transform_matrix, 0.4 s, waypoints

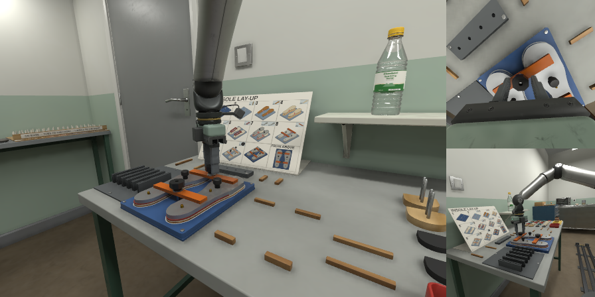R 592 120 48, 0 0 -100, -51 -86 0, 44. Base. Camera 169 -235 222, 78 58 -22, 59 -81 -3
matrix: 0.861 -0.508 -0.001 0.592 -0.508 -0.861 -0.001 0.120 0.000 0.001 -1.000 0.048; gripper: 0.044
base: 0.000 0.000 0.000

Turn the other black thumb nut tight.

gripper: 0.000
